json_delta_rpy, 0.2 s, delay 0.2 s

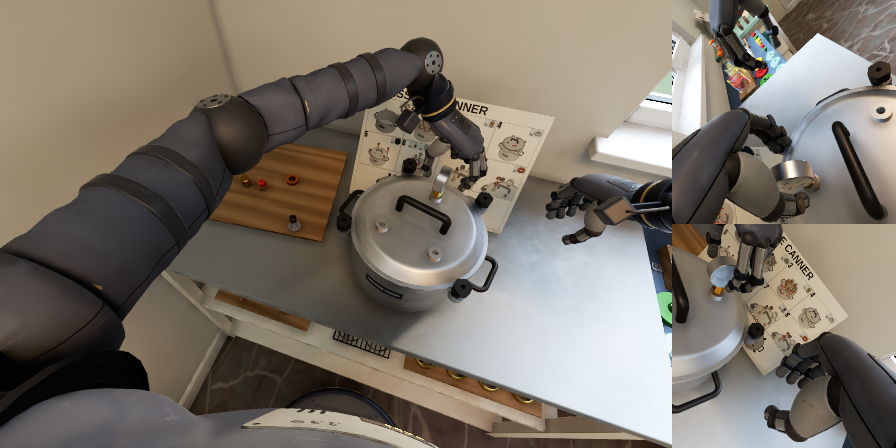R 482 -301 277, 0 0 -100, 96 27 0, 34, tips 16 22 124, 21 71 125, 4 72 125, -13 72 121, -28 74 109. L 573 -116 255, 0 0 -100, 22 98 0, 55, tips 17 -11 125, 24 -80 125, 6 -81 125, -10 -40 66, -21 -39 60. Base. Head 12 57. Camera 118 13 729, 54 11 -84, 20 -98 0

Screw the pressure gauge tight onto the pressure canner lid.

{"left": {"grip": 0.54}}
